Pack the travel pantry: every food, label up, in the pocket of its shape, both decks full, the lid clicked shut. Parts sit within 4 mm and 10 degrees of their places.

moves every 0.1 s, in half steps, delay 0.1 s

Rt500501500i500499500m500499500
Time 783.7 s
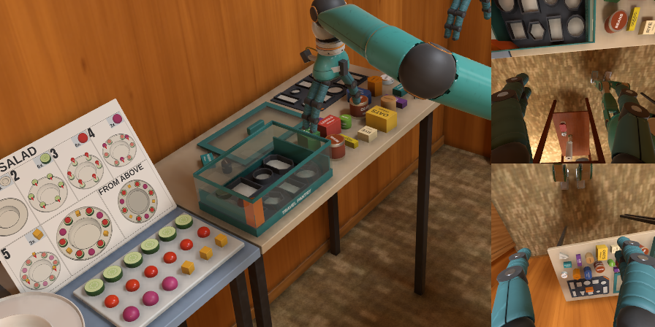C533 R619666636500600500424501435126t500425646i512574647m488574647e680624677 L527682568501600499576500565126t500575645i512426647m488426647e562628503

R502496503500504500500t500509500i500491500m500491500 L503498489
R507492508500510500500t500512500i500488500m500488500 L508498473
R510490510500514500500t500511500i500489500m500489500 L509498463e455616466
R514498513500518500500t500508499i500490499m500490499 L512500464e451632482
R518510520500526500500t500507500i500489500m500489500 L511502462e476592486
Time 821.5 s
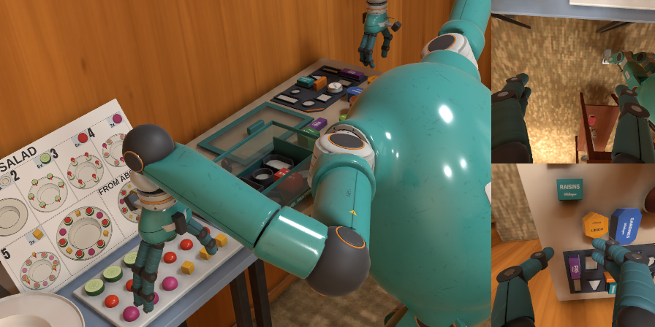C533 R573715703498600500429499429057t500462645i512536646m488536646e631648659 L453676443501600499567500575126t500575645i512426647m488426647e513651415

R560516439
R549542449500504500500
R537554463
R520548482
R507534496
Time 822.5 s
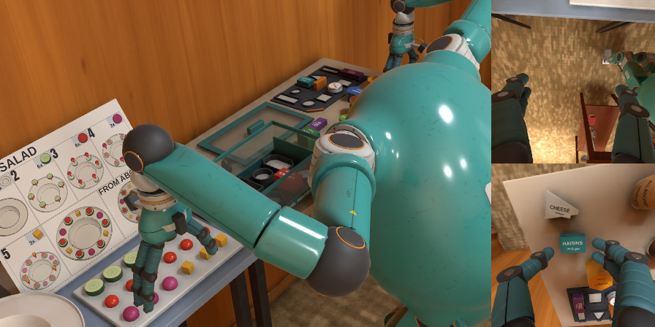C533 R587727689498600500427499431057t500462645i512536646m488536646e645643647 L453676443501600499567500575126t500575645i512426647m488426647e513651415

R500522500
R500526500
R500524500t500504500i500496500m500496500
R500520500t500507501i500494501m500494501
R500514500t500506500i500496500m500496500
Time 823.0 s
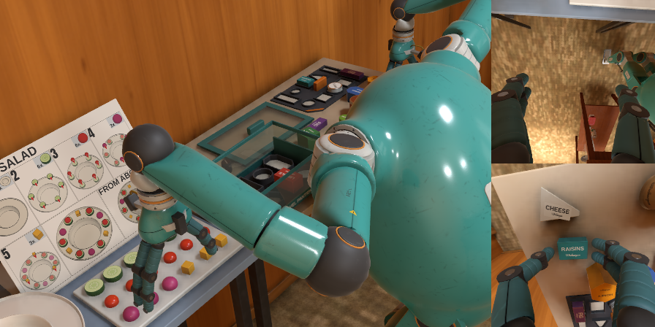C533 R587732689499600500427499431054t500464645i512535646m488535646e644643649 L453676443501600499567500575126t500575645i512426647m488426647e513651415

Rt500502500
Rt500505500i500495500m500495500
hold
Ri500495500m500495500
R500500500t500505499i500496499m500496499
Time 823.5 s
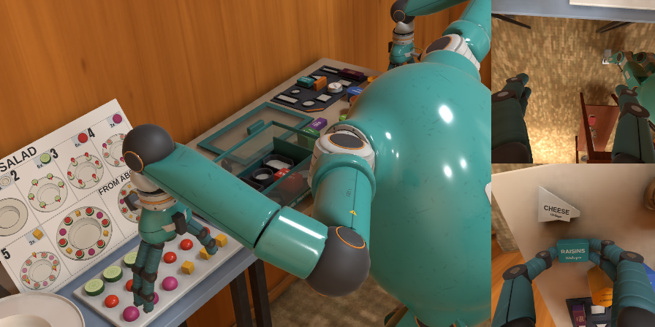C533 R587734689499600500427499431043t500469646i512529647m488530647e643644649 L453676443501600499567500575126t500575645i512426647m488426647e513651415

Rt500513496i500490497m500491497
R500498500t500518494i500486496m500487496
R500482500498502501500t500517495i500488497m500488497
R497460502498504501500t500517495i500487497m500487497
R488434507500512500500
R477420513500524500500t500516496
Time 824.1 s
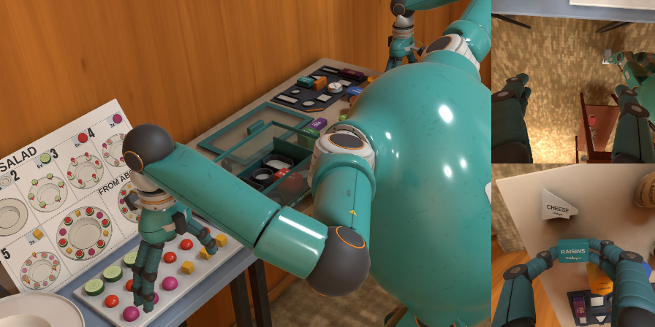C533 R587728689498600499425498433040t500471645i512529646m488529646e644643648 L453676443501600499567500575126t500575645i512426647m488426647e512651415

R463426521500540500500m500488498
R451444528499552498500
R444466531499556498500
R444484531500558500500
R448498530500558500500t500515496i500488497m500489497
